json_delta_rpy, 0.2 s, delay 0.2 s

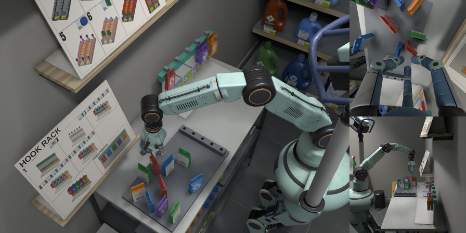R 520 342 1052, 1 0 -100, 94 -35 0, 19, tips 0 -17 147, 15 9 146, -15 8 147. Base. Camera 90 926 2184, 31 -53 -79, -87 -50 0

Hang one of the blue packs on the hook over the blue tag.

{"arm": {"position": {"x": -16.5, "y": 45.1, "z": -13.1}, "rotation": {"roll": -0.3, "pitch": 0.0, "yaw": 4.2}}}
